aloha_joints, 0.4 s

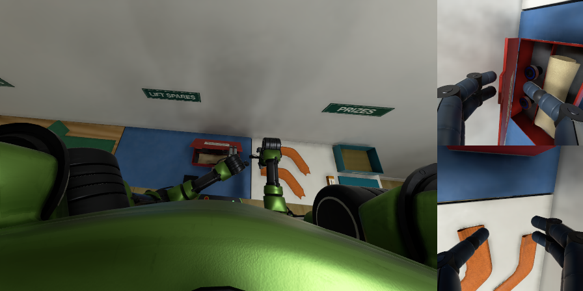R joints 0 -11 102 -3 -110 -3, 403 -224 133, 36 0 -93, 93 7 36, 58, tips 0 -38 145, 12 37 147, -12 37 146. L joints -56 -9 107 -9 -91 55, 391 -44 209, 78 0 -63, -63 0 -78, 36, tips 0 27 145, 12 -27 147, -12 -26 147. Torso joints 833. Base. Camera 90 5 1014, 39 4 -92, 10 -100 0
[-0.973, -0.161, 1.861, -0.158, -1.593, 0.966, 0.29, 0.000, 0.027, 0.145, 0.012, -0.027, 0.147, -0.012, -0.026, 0.147, -0.008, -0.197, 1.783, -0.046, -1.911, -0.056, 0.46, 0.000, -0.038, 0.145, 0.012, 0.037, 0.147, -0.012, 0.037, 0.146, 0.833, 0.000, 0.000, 0.000]

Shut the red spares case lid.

[-1.138, -0.225, 1.699, -0.245, -1.361, 1.173, 0.28, 0.000, 0.027, 0.146, 0.012, -0.026, 0.147, -0.012, -0.026, 0.147, -0.008, -0.197, 1.782, -0.046, -1.911, -0.056, 0.46, 0.000, -0.038, 0.146, 0.012, 0.038, 0.146, -0.012, 0.037, 0.146, 0.833, 0.000, 0.000, 0.000]
